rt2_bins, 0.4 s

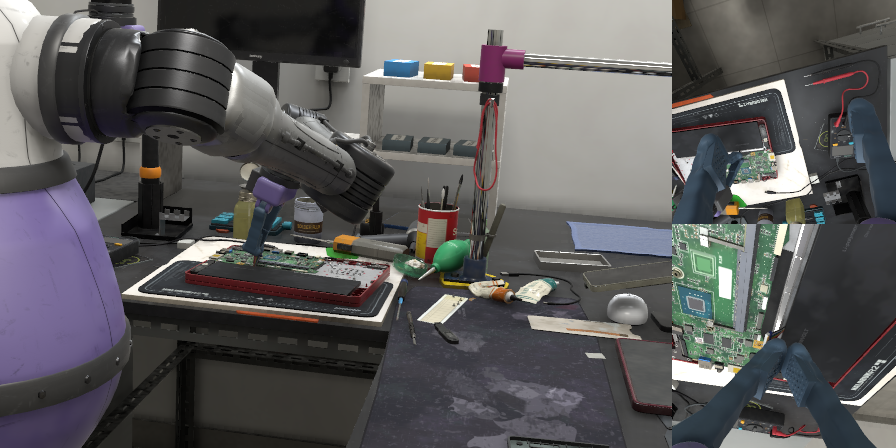R 625 -191 814, 2 33 -95, -99 11 1, 0. L 445 -18 1041, 0 0 -100, 0 100 0, 100. Camera -912 -590 1220, 96 17 -22, 18 -98 6

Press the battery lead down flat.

0 143 129 115 128 128 128 255 128 128 128 128 128 128 0
